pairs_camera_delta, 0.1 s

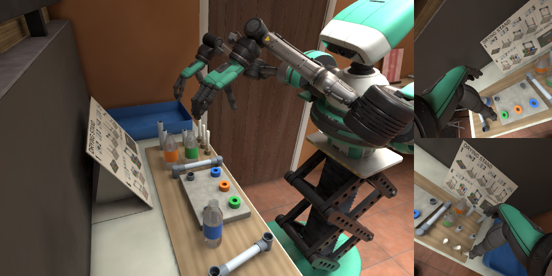R -59 -173 1023, 5 90 44, -92 21 -33, 96, tips 15 -12 123, 21 106 124, 4 106 125, -13 107 122, -28 104 102. L 22 -80 706, -1 86 51, 92 -19 33, 96, tips 15 12 123, 21 -106 124, 4 -106 125, -13 -107 122, -28 -104 102. Camera 639, 1 -86 -51

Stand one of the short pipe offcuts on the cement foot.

R: position x=-4 y=+16 z=-13 rotation rx=+0.8 ry=-0.1 rz=+0.8 | L: position x=+0 y=+0 z=+0
